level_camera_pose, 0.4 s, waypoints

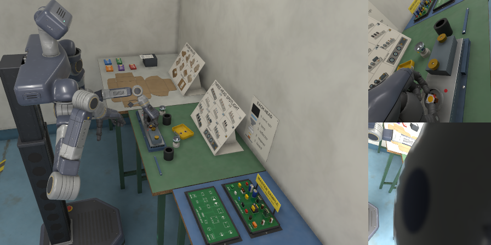R -267 739 966, 0 100 0, 42 -1 91, 96, tips 15 -12 123, 21 106 124, 4 106 125, -13 107 122, -28 104 102. L -132 1065 1456, 0 100 0, -86 0 50, 11, tips 18 -28 107, 18 -64 108, 7 -45 64, -10 -43 56, -22 -41 51. Base. Camera 1106, 4 57 82, 100 -7 0
R433685492500600500542499591096t500500500i500500500m500500500r500500500l500500500 L467766614500600500414500550011t500500500i500500500m500500500r500500500l500500500 B500500500

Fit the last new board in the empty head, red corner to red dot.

L467767614500600500414500550000t499498499i501504498m500500502r500501502l501501502
